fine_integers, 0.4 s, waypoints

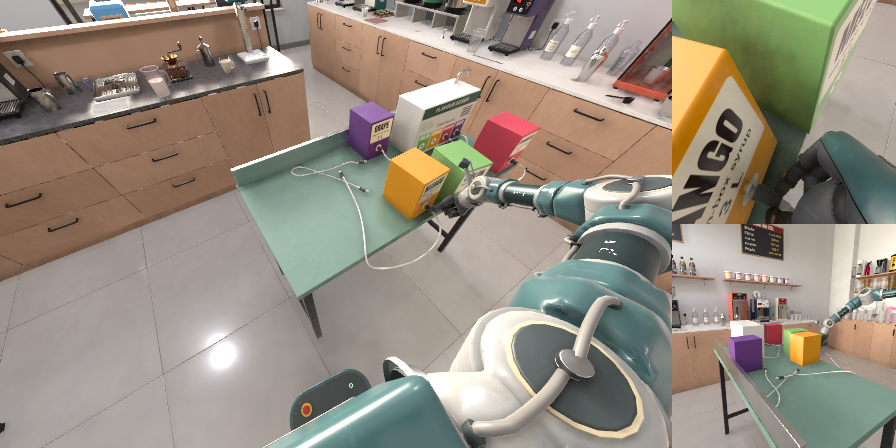R 478 -583 54, 38 56 -74, 22 -83 -51, 5, tips 15 33 125, 16 61 126, 7 45 62, -10 43 56, -22 42 51. Base. Camera 121 -37 686, 56 -24 -80, -40 -92 0
47840,-58344,5409,-24875,-1341,-5825,461,1532,3325,12463,1559,6062,12584,658,4510,6209,-1040,4291,5568,-2189,4163,5079,0,0,0

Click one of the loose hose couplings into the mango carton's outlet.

47362,-58406,5409,-24903,-2216,-5063,868,1432,3025,12363,1559,6262,12484,654,4517,6208,-1061,4324,5545,-2115,4080,5134,-26,-8,-24
